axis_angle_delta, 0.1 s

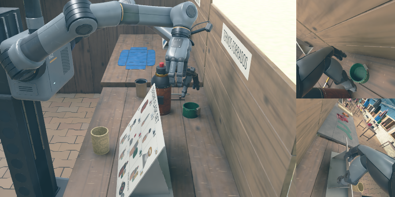R 639 -140 347, 4 2 -100, -22 -97 -3, 64, tips 16 7 123, 27 87 125, 6 87 125, -13 41 66. L 666 215 131, 1 -1 -100, -49 -87 0, 95, tips 17 9 123, 29 -102 125, 6 -103 124, -13 -40 66. Base. Camera 696 -1082 750, -16 88 -46, 98 17 -1

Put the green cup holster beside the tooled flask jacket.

right position: 0.0 0.0 0.0; gripper: 6.4; thumb: 0.0 0.0 0.0; index: 0.0 0.0 0.0; middle: 0.0 0.0 0.0; ring: 0.0 -0.1 -0.1
left position: 1.0 -0.1 -3.4; rotation: 0.08 0.26 -0.96 4.2; gripper: 9.5; thumb: 0.0 0.0 0.0; index: -0.1 0.1 0.0; middle: 0.0 0.0 0.0; ring: 0.0 0.0 -0.1
base: 0.0 0.0 0.0
